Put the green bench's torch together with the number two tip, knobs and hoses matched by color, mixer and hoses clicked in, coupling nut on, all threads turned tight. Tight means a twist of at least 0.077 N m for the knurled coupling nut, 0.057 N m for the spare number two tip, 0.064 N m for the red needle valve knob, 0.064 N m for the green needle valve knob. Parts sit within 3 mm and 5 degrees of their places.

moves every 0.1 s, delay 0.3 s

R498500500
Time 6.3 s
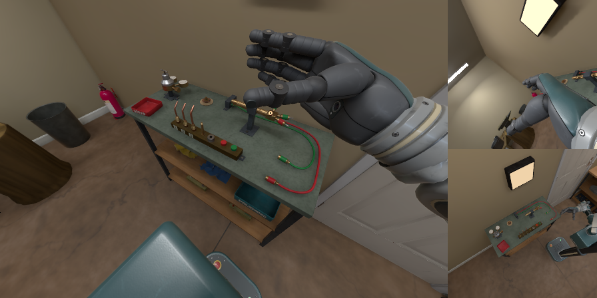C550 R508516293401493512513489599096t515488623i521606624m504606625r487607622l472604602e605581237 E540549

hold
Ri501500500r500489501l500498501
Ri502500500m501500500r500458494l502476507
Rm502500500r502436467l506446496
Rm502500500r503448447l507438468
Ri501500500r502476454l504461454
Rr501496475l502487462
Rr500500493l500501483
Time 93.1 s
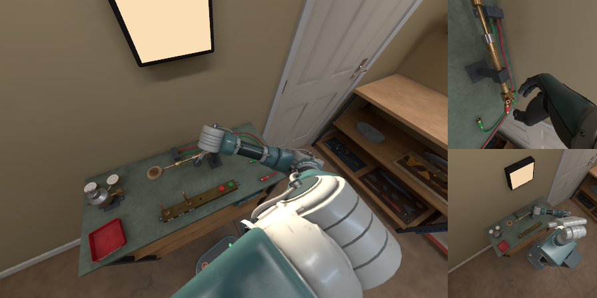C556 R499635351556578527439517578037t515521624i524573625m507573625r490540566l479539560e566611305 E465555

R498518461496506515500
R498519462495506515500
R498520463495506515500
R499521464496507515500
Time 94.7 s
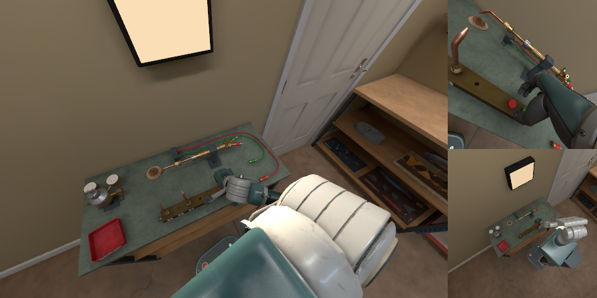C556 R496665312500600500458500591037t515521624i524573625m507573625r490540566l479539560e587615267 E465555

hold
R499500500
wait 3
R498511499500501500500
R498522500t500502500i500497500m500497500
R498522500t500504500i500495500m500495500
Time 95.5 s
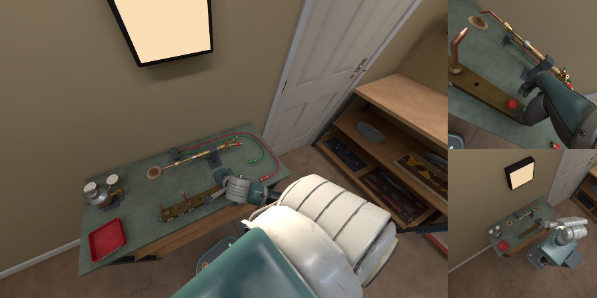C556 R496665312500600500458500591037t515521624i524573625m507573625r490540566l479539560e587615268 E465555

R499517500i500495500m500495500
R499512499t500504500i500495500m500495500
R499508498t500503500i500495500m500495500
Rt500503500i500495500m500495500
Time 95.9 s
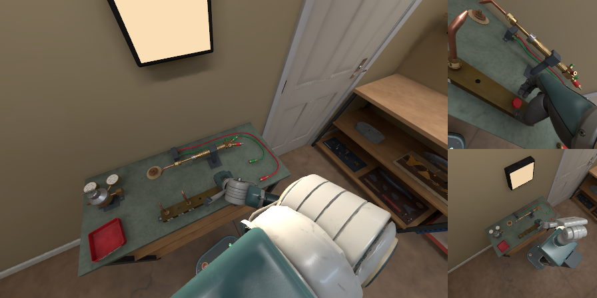C556 R495673312500600500459500591031t515523624i524570625m507569625r490540566l479539560e586617266 E465555

Rt500503500i500495500m500494500
Rt500504500i500495500m500494500
Ri500495500m500500499
R500500499t499500500i500499500m500498499
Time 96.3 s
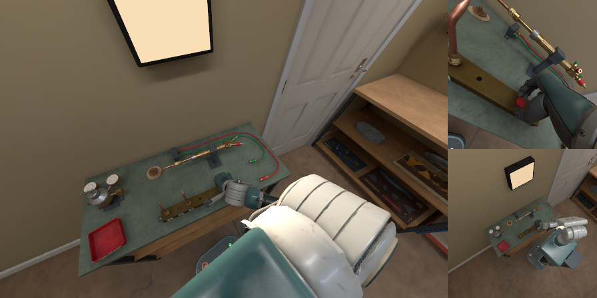C556 R495676312500600500459500591022t515527624i524564625m507564626r490540566l479539560e585618264 E465555

Rt500506499i499497499m499495498r500500499l500500499
Rt501510497i499496498m499493498r500500497l500500497
Rl501500497
Rt501511497i499494498m500493497r500500497
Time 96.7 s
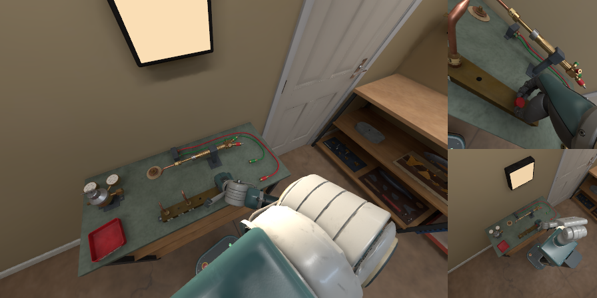C556 R495676312500600500459500591019t515527625i524561626m507563626r490540566l479539560e585618264 E465555

Rt500510498m500493498r500500497l501501497
hold
Rr500500497
Rr500500497l500500498
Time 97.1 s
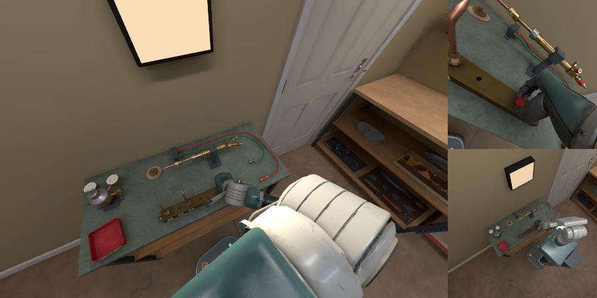C556 R495676312500600500459500591017t516529624i524561625m506561626r490540563l479539557e585617264 E465555

R500496499
R500492500r499501497l500500498
R501485502502499500500
R504478507504497501500
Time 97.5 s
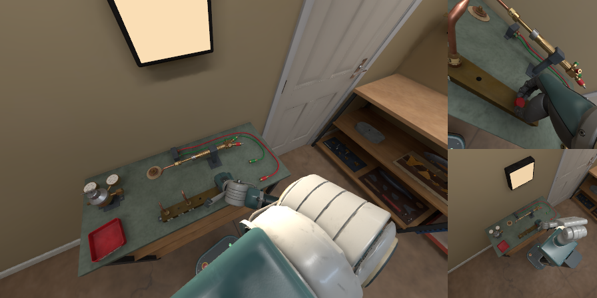C556 R495676312500600500459500591017t515529624i524561625m506561626r491540559l479540554e585617264 E465555

R508472513508494502500i499495499r500501499l500501499
R511469518511492502500e524471517
R513468522513491502500
R514468525514490502500r500501499l500501499
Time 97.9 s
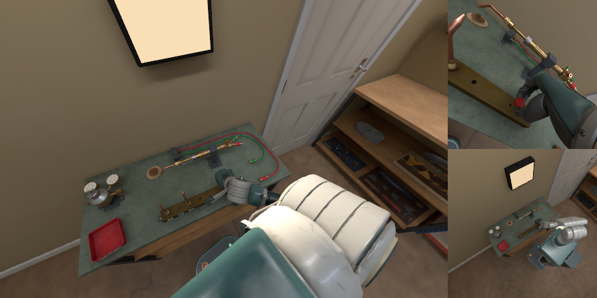C556 R497668315499600504456496590017t515528625i524560625m506561626r490541557l479540552e587615266 E465555

R513470527514489502500
R512473529514488503500
R510476532515489503500
R509479534515489502500t500512497r500501500
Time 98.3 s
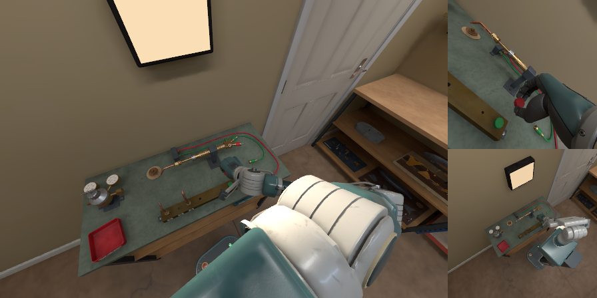C556 R503655326494597523444478580017t515528625i524560626m506561626r490542556l478542551e598602273 E465555

R507484533515489502500t500513496i499494498m500493497
R505489531515490503500t501515496m500492497
R504495525513491503500i499493498
R503499519512492502500
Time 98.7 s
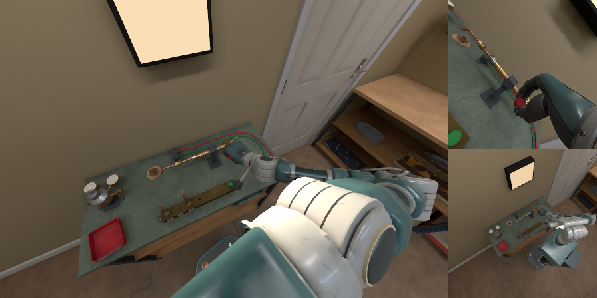C556 R507645341485590542433460563017t515529624i524560626m506561626r490543556l478542551e605589277 E465555

R501502512509494501500
R500502506505496501500
R500501502t501513497i499495498m500493497
R499500500501500500500t501510497i499496498m500494497
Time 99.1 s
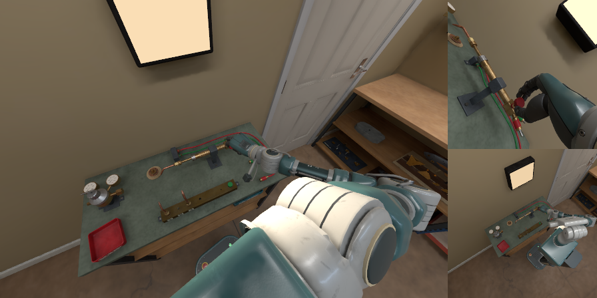C556 R509643352476580555428448545017t515529624i524560626m506561626r490543556l478542551e604591272 E465555

hold
Rt501511497
hold
hold
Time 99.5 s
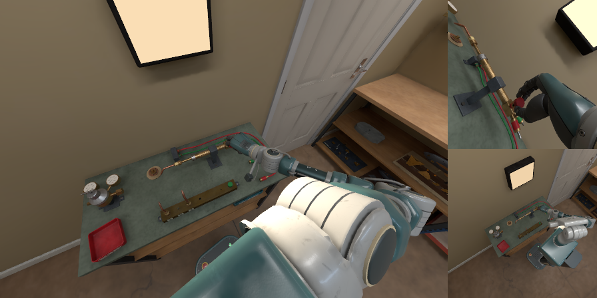C556 R509643353475578557427446542017t515529624i524560625m507561626r490543556l478542551e603594270 E465555

hold
R498502502501502498500
R498505504501503496500
R498504503501502497500
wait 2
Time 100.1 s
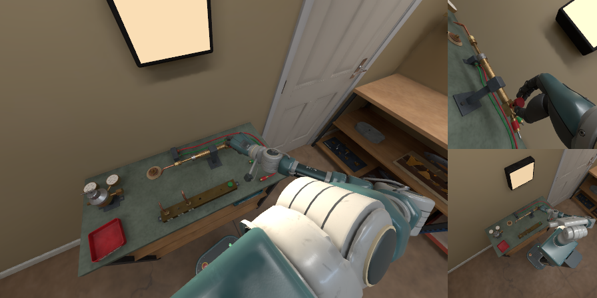C556 R509644353475578557427446542017t515528624i524560625m507561626r490543556l478542551e603595271 E465555

hold
hold
hold
hold
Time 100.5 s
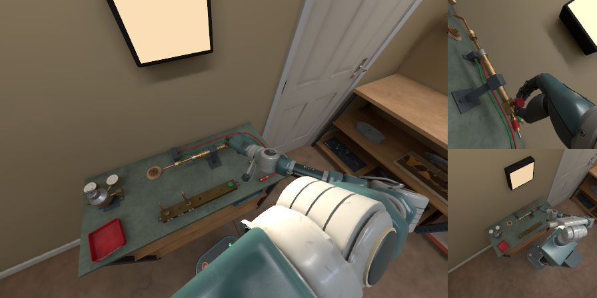C556 R508645354479578559426448543017t515528624i524560625m507561626r490543556l478542551e602595272 E465555

R499500499500501499500
R499501500
R498501501500500499500
R498502501
R498503502
R498504502
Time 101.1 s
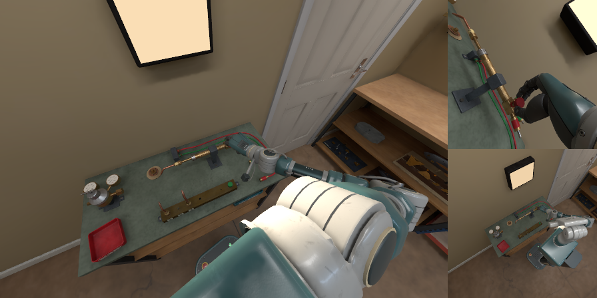C556 R508645354480579559426449544017t515528624i524560625m507561626r490543556l478542551e602595273 E465555

R498504502
R498504502499503502500e497507498
R499502501496518513500e484533472
R500501501493531522500t502513497m499494498
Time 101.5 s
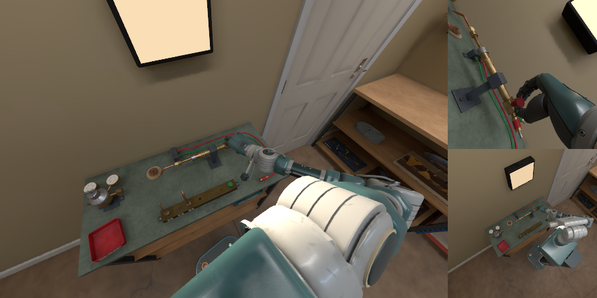C556 R508647356481579558426449544017t515528624i524560625m507561626r490543556l478542551e601596274 E465555

R500501500494524517500t502514496i499495499m499493497
R500502501497510507500t502515496i499494499m499491497
R500502501t501512497m500492497
Rt501511497i499495498m500493497
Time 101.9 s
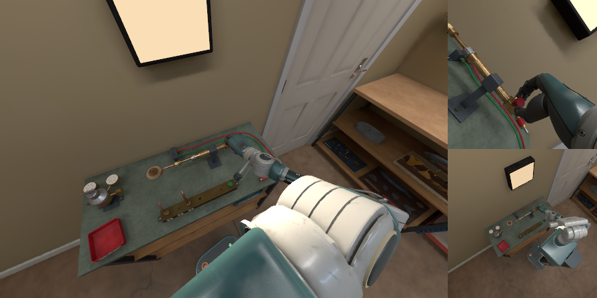C556 R507647356481579559448441562017t515529624i524560625m507561626r490543556l478542551e594608264 E465555

Rt501512497i499494498m500492497
Rt501514496i499493498
Rm499491497
hold
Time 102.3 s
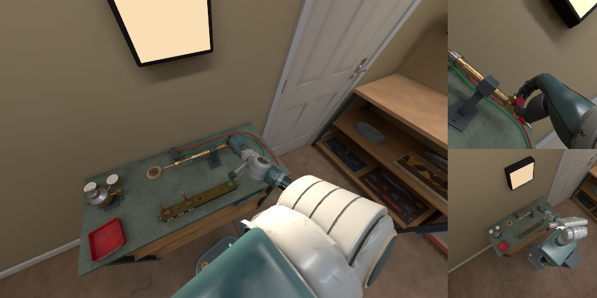C555 R508647356480579558457440567017t516529624i524561625m507561626r490543556l478542551e591612260 E465555

R498501501t501511497i499495498m500493497
R494500500500499499500t500504499i499498499m500498499
R490498499t500499500i500501500m501501500
R487498498501498499500i500502500m500502500
R487500495t502500500i501504501m500503500
R492506489501498499500t501500499i500504500m500503500
R500511485t501496500i500508500m500507500r500499501l500499501
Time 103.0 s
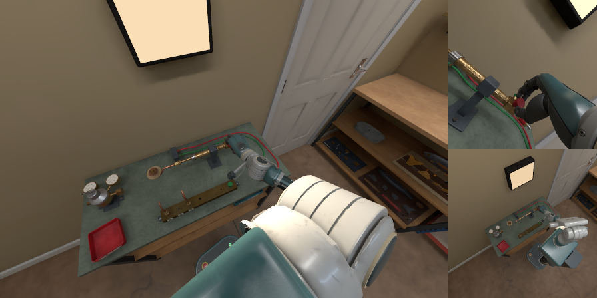C555 R506647356481579558456440567019t514527624i524560625m506561626r490543556l478542551e590613261 E465555

R512507494500498499500t500497500m500507500r500499502
R521499506500498499500t500499500m500505499r500498506l501498505
R526496515500498499500r500499504l500499504
R524495516500498499500m499495498r500497504l501499506
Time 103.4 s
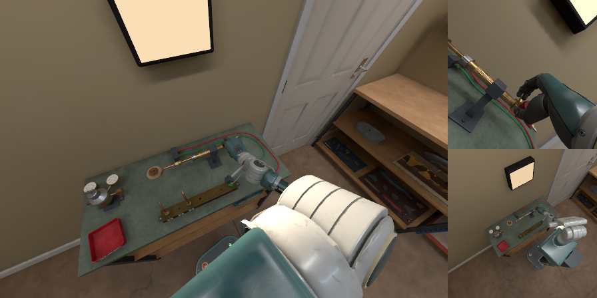C556 R503648353480579559454440565023t515526624i524564625m507564626r490543556l478542551e589615257 E465555

R509493513501499499500r500498503
R489491507501499499500i499496499r500499503l501499503
R474495496501499499500i499499500
R470503485500498499500r500500502l500500501e491509504
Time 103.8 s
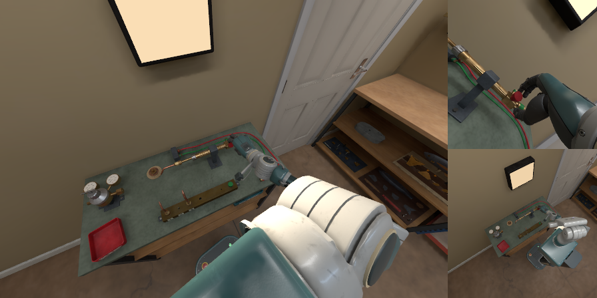C556 R512648356479579558451440563033t516524624i525574626m507571625r490541561l478540555e595608259 E465555

R481509479500498499500r500501502l500500501e493508491
R496511481501498499500t501502500e497505483
R511507494e505496489
R521499508500498499500e512487501
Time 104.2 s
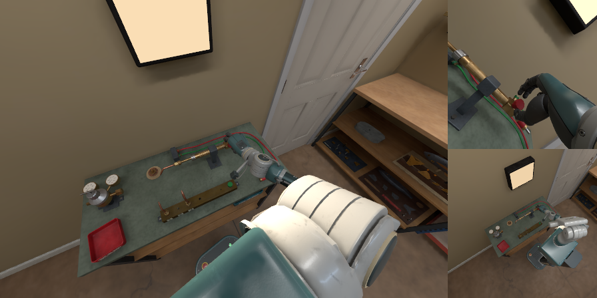C556 R507647357479579558449441562032t514523624i524569625m506569625r490539564l479539559e593610263 E465555

R525495517500498499500m500499500e514483507
R523495517500498499500e513483509
R507492513m500497500e508488516
R488491507500499499500i500496499m500499500
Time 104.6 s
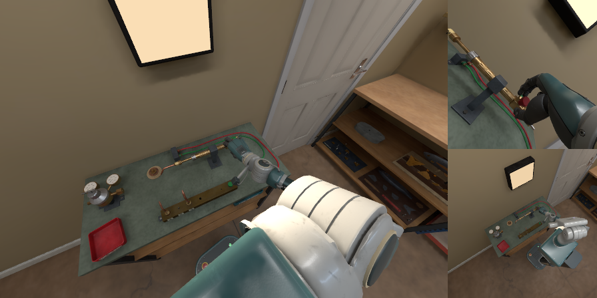C555 R508649354478578558446441560032t515525624i523569625m507574626r491540566l479539560e595609260 E465555

R474496494501498499500i500499500
R471504483501498499500m500501500
R483510478501498499500
R498512481
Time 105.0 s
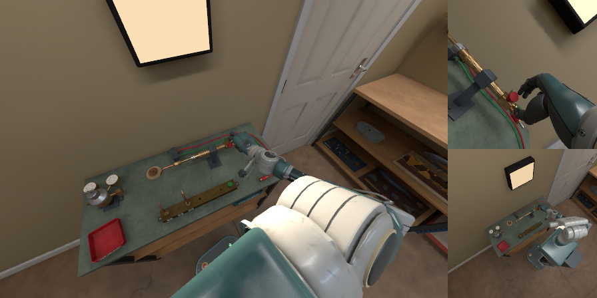C556 R511646359478579558444441559030t515525624i523570625m506569625r491540566l479539560e597604266 E465555

R512506495500499499500
R520498510500498499500
R523494518500498499500
R521494519500498499500m499495499
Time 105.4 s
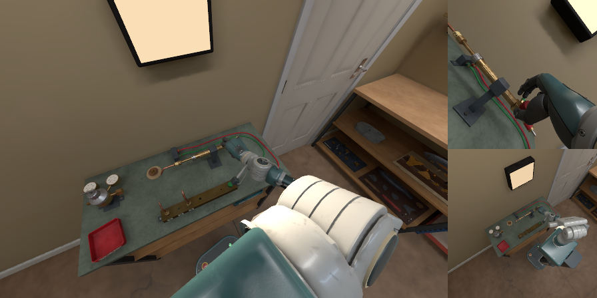C556 R504650352478578558442441556030t515524624i523569625m506570625r491540566l479539560e594609262 E465555

R506492514
R488491506501499499500i500496499m500499500
R474496492501498498500i500499500e496501514
R472505481e493508503
